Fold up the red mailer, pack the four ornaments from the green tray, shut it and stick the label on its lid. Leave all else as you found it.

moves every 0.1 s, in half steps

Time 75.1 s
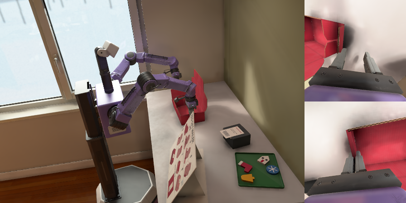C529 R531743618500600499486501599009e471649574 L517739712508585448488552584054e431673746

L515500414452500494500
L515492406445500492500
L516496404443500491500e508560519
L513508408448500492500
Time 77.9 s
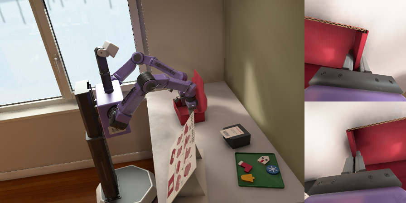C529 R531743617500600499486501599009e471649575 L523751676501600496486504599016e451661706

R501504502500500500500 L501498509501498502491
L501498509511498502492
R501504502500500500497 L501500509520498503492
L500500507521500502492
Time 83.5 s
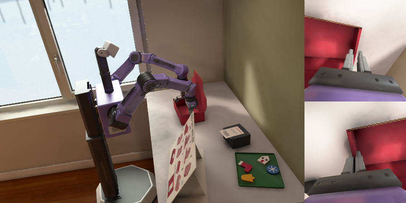C529 R531743618500600499486501599009e471649575 L523733676497598518486482597016e449656695

L502544499
L501550502503500500497
L500542500
L501536502500500500497
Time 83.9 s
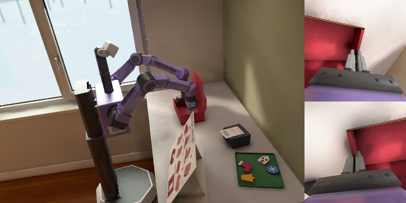C529 R531743618500600499486501599009e471649575 L523736676498598522486478597009e450658693

hold
L500534500497500502497
hold
hold
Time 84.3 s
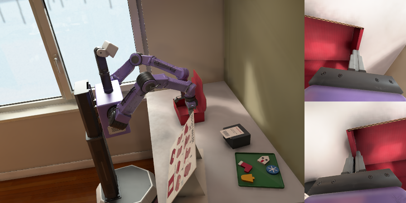C529 R531743617500600499486501599009e471649575 L523736676498597522486478597000e450658692

R505504504500498500495 L502508499496500501500
L500482500493500500500
L497454500482500498500
R506504498500498500500 L490432507471498496508
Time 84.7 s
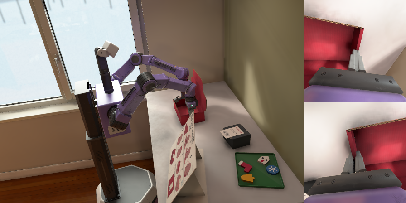C529 R531743618500600499486501599009e471649575 L523735676497598519487480597000e450657693

R520504476500494500500 L474432533471494493500e449456580
R540504452500488500500 L453456565480486492512e437452588
R558504433500484500500 L440480589488482494500
R568504423500482500500 L434490600494480495506
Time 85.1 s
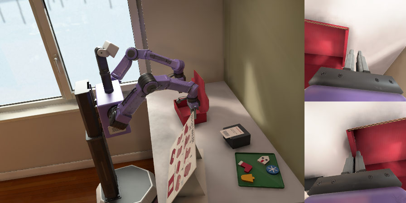C529 R535743613500600499481501598009e473651571 L518727683500600507481493598012e441650705

R570504419498482501500 L430494605495478493500
R567504421498484501500 L427494608495478493506
R549504441497488500500 L428496609495478493500e412476574
R530504462499494498517 L428498609497478495506e413484571
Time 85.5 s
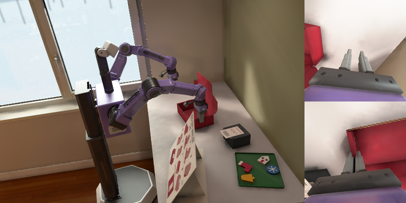C529 R545743602500600500472501596009e477655566 L507726699504600504470497595024e428644717

L429498608497478495500e412490566
R505498494500500500500 L430498603497478495500e415494557
R502468499 L448498576e437498542
R498438501 L468498545
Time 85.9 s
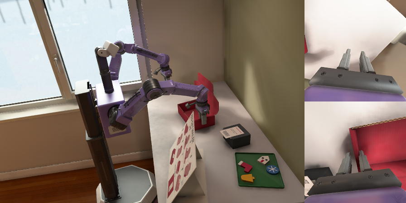C529 R547742600500600499471501596026e477656565 L497725714506600503460500592030e415643726

R492416499
R480410489500500497504
R457418469504500485500e429444447
R438432453508500473500e400436416
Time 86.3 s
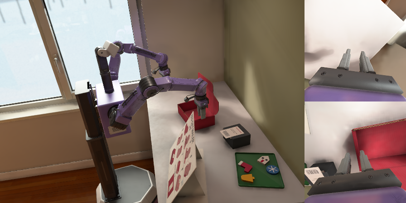C529 R545730598502600500471501596030e471650563 L496725717506600503458500591030e413643727

R443454457509500474500
R460474472
hold
R496500498
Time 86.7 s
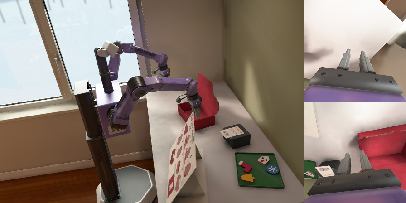C529 R537724593514599503471501596030e460644553 L495725716506600503458500591030e413643727

hold
hold
hold
hold
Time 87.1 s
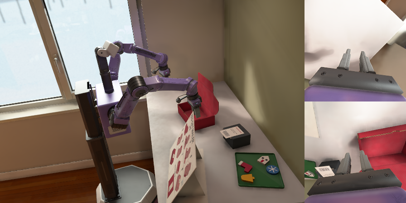C529 R537724593513599503471501596030e460644553 L495725717506600503458500591030e413643727

hold
L501500502
R500494500e500492503 L500494500e500494500
R500484500499500498500e500482503 L500482500e500482500
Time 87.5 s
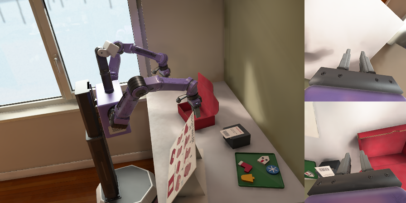C529 R537724593513599503471501596030e460644553 L495725717506600503458500591030e413643727

R500468500e500468503 L500468500e500468500
R500454500e500454500 L500454500e499454498
R500438500e497444500 L498440501e499444498
R500430500e497438500 L500430500e496438498
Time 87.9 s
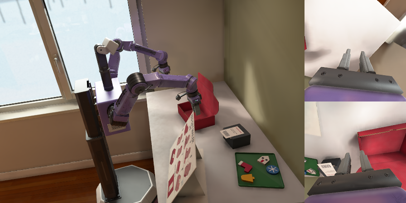C529 R537718593514599503471501596030e460638553 L496719717506600503458500591030e413638727

R500430500e497438500 L500430500e497438500
R500434500e498438501 L500434500e499438498
R500438500e500440500 L500438500e500440500
R500440500e500440500 L500440500e500440500
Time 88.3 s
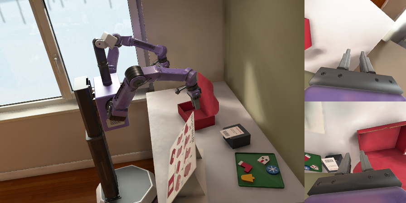C529 R537708593514599503471501596030e459629553 L496709717506600503458500591030e413628727

R499438498e500440500 L500438500e500440500
R499442498e500440500 L499442498e500440500
R499440498e500440500 L499440498e500440500
R500442500e501440502 L499440498e500440500
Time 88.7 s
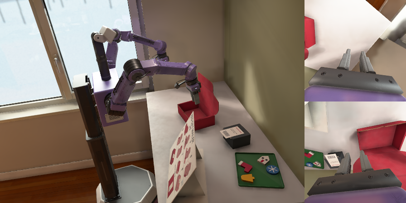C529 R537699593514599503471501596030e459620553 L495700717506600503458500591030e413619727

R500440500e501440502 L500440500e500440500
R500442500e501440502 L500442500e500440500
R500440500e502440499 L500442500e500440500
R500440500e502440499 L498440501e500440500
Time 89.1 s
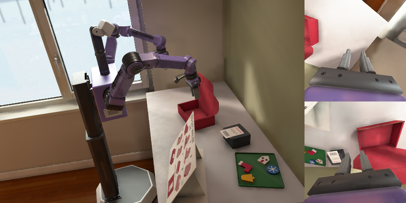C529 R537690593514599503471501596030e459611553 L495691717506600503458500591030e413610727

R500440500e502440499 L500440500e500440500
R500440500e500440500 L500440500e500440500
R498446501e503442500 L500446500e503442500
R498456501e504446499 L500458500e504446502
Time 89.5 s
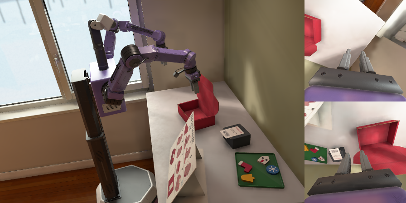C529 R537681593514599503471501596030e459602553 L495682717506600503458500591030e413601727

R500472500e504462499 L500472500e504462502
R500486500e503478500
hold
hold
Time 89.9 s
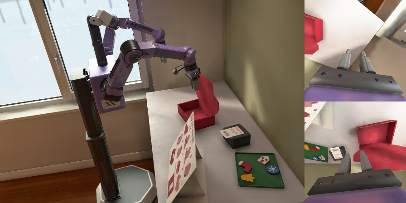C529 R537678593514599503471501596030e460597553 L495679717506600503458500591030e414597727

hold
hold
B500500496
B500500485
B500500469
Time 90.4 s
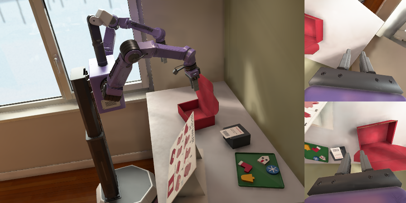C529 R537678591514599503472501596030e459597552 L497679716506600503460500591030e415597727

R499500496 B500500452
L501498494 B500500439
R500500493 B500500429
L501498494 B500500424
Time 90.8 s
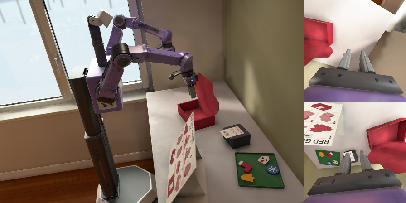C529 R530678569514599500488501599030e447597542 L509679698507600502474500597030e430597722

B499500422
R497498500 B499500424
B499500429
B499500437
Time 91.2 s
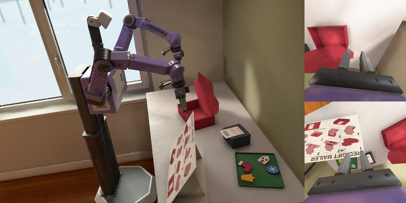C529 R514678541514599498509501600030e427597532 L522678671507600501495500600030e449596711

R500500500 B499500450
L500500503 B499500464
R502498503 L499500506 B500500481
R503498505 B503500498
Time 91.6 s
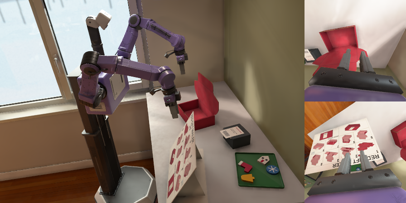C529 R504678527514599496520501598030e417597529 L525678656507600500506500600030e458596704

R505498507 L500500507 B513500514
R503500505 B527500529
R510504503 B542502545
L513506501 B554503560
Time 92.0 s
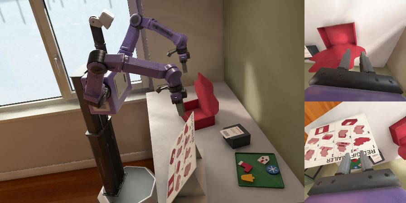C529 R516677532515599497515501599030e431597528 L531678661508600500501500600030e463596706

B562504567
L505504507 B566505569
R501498504 L499500506500498500500 B567505571
R496496505500498500500 B565505567
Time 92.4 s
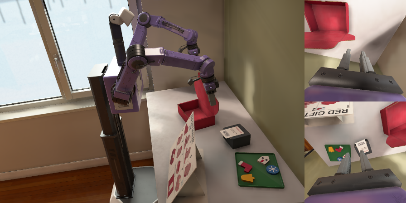C529 R558678551514599499497501600030e473597533 L550679682507600501483500599030e473596713

R497498502 B559505559
B550504550
R497498500500500500500 B538503537
R493496497 L493498497 B524502521
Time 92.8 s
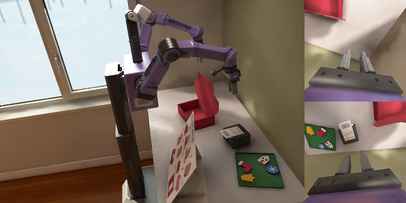C529 R589678573513599501482501598030e506597541 L561679700506600502469500595030e480596720

R489494495
R487494492 L491494491502502499500
L493494493
hold
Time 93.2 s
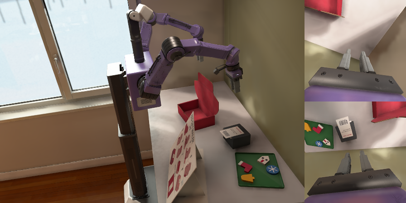C529 R590677574514599501481501598030e509597542 L561678701507600503468499595030e481596720

hold
hold
hold
hold
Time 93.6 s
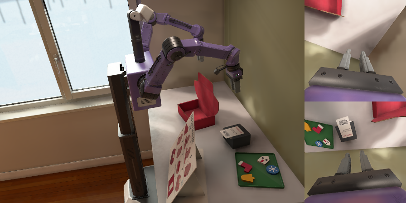C529 R591678574514599501481501598030e509597542 L562679702506600503468499595030e481596720

hold
hold
hold
R515532458502490499506 B500500500
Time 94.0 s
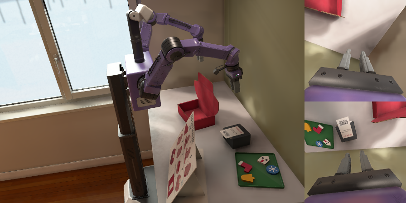C529 R590678574514599501481501598030e509597542 L561678701506600503468499595030e481596720

R527564413502482496512
R537594372504472495500
R543610353504470495507
R545614349503468493500e526588401
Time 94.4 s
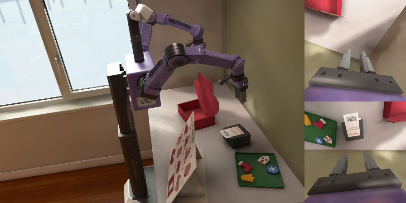C529 R595688560515599505470500595049e512603532 L561678702507600503468499595030e481596720

R546616353503468493505
R545618359503468493500
R546624363503470493505
R548632366503472493500
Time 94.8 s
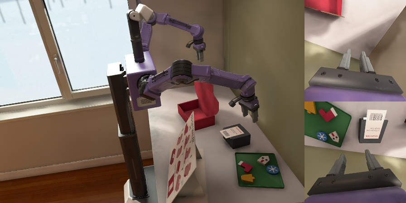C529 R602706538517598510454499589059e516618519 L561679702507600503468499595030e481596720

R550640372503474493504
R551646381503474493500
R549644395503476493500
R536610423
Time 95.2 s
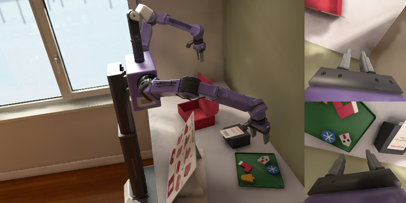C529 R609727520518597514442499582063e524637516 L561678701507600503468499595030e481596720

R521566453
R509526481499496496500
R504506495
hold
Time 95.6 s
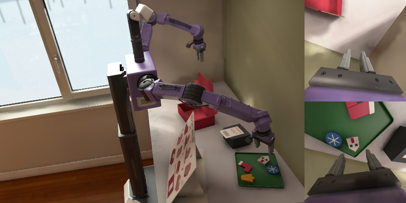C529 R612735514519597515439500579063e527644516 L561678701506600503468499595030e481596720

hold
hold
hold
hold
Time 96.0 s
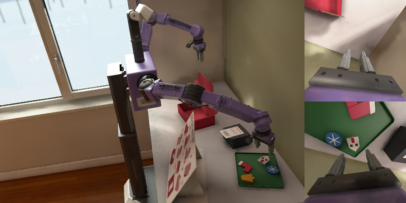C529 R612735514519597515439500579063e527644516 L561679701506600503468499595030e481596720

R498498501
hold
R500498500
R500498500
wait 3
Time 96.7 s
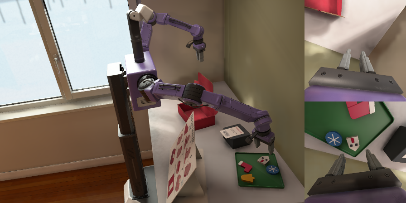C529 R612735514519597515439500579063e527644516 L561679701506600503468499595030e481596720

R500542500500494500503
R502582499500488500500
R502608499500486500500
R502604499
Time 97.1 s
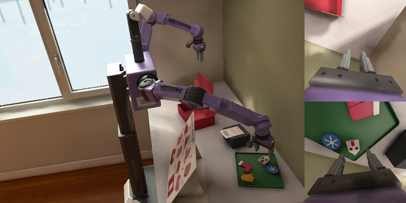C529 R612743514518597515436500577066e529650518 L561678702507600503468499595030e481596720

R501572502
R498540501500498500460
R498514501499500498460
R498504501500500500460
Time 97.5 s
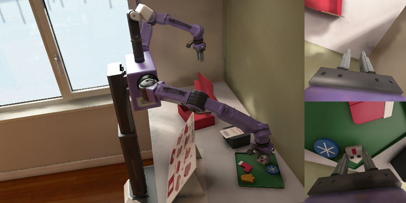C529 R612752514518597516434500575043e531656520 L561678701506600503468499595030e481596720

R500502500500500500490
R502496499500500500490
R502454499500500500490
R502412499
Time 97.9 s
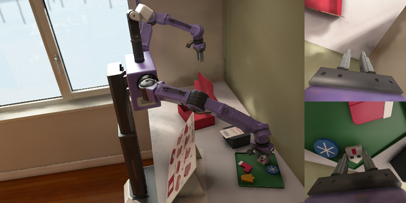C529 R612752514518597516434500575043e531656520 L561679701506600503468499595030e481596720

R500408500
hold
R496472501
hold
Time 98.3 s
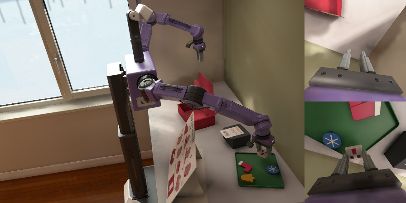C529 R612740514518597516434500575043e529648518 L561678702506600503468499595030e481596720

hold
hold
hold
hold
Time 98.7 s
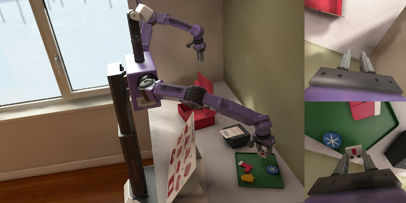C529 R612740514518597516434500575043e528648518 L561679701506600503468499595030e481596720

hold
Re493506493
hold
Re489520484
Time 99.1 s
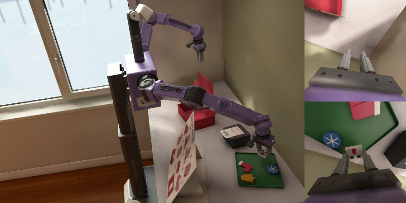C529 R612740515518597516434500575043e528648517 L561679701506600503468499595030e481596720

Re487524482
Re486528480
R487478516498506501500
R465448541498516501500
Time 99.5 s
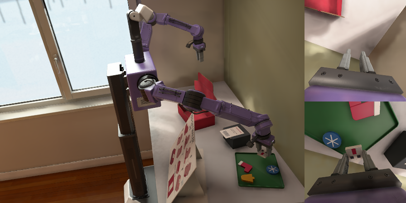C529 R612740515518597516434500575043e526651514 L561679701506600503468499595030e481596720

R437428578498528504500
R410430612497538507500
R392442635497546510500e440418474
R384452645496550512500e454420491
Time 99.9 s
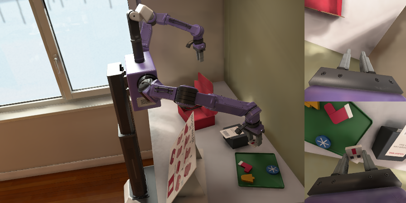C529 R601730528518598511448500585043e517640508 L561678701506600503468499595030e481596720

R380458645496550512500e469420507
R378462647496546512500e483416524
R372470646495538511500e492416537
R369480643495528511500e502420548
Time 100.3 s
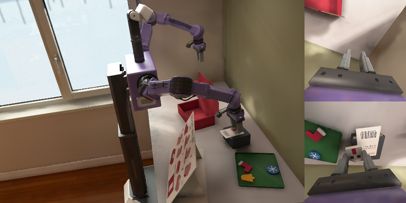C529 R584724550515599505469500595043e513628510 L561679701506600503468499595030e481596720

R365492641495516511500e513428557
R363500640498506511500e522436566
R365506641498500511500e530440577
R366510643500498510500e538446593
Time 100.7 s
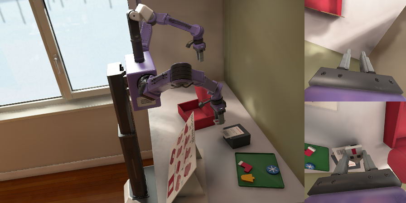C529 R565723571511599502476501597043e515617519 L561678701506600503468499595030e481596720

R381510651499496506500e549450615
R402512664503496500500e556458639
R426512677504496495500e558466662
R446514687506496491500e552476679
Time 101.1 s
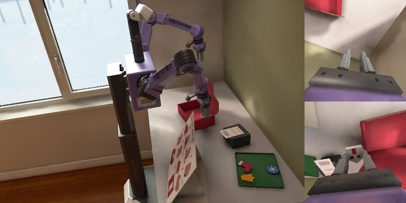C529 R549724595510599502474501597043e523609538 L561678701506600503468499595030e481596720

R459516692506496488500e540488687
R464516696507496485500e524500688
R467520694507494485500e510512686
R468524691507494485500e504526676
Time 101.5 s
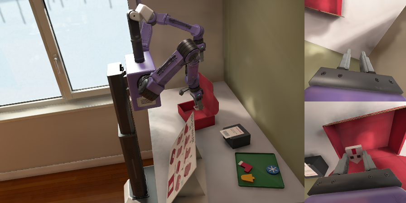C529 R544726623517598504472501596043e528608566 L561679702506600503468499595030e481596720

R474548658506496488500e506546652
R480580611e511562627
R488606562504498495500e517574601
R495616528e528584568
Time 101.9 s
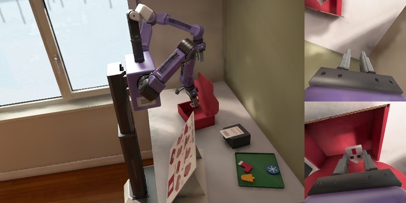C529 R541735643523597506471501596043e529616587 L561679702506600503468499595030e481596720

R495608511e538590537
R498596504e544592513
R498570501e536574502
R500544500500500500513e524548496
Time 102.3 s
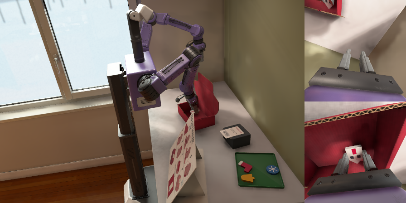C529 R541750644523597507470500595043e535629592 L561678702506600503468499595030e481596720

Re510522498
hold
hold
hold
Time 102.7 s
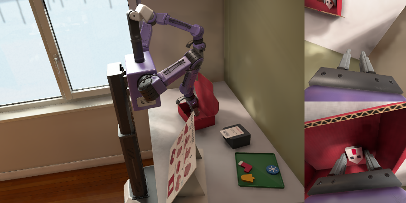C529 R541753644523597507470500595056e536632591 L561678702506600503468499595030e481596720

R498494501
R500470500
R500434500
R500388500e483424451
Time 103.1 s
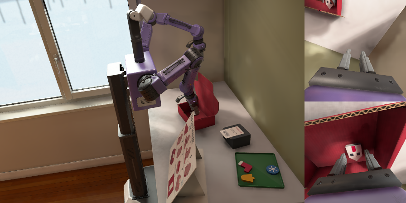C529 R541748644523597507470500595056e536629590 L562679702506600503468499595030e481596720

R500356490500502500500e477408426
R505360455501508504500e478412396
R511386407499516508500e481424369
R517428361498524514500e485446349
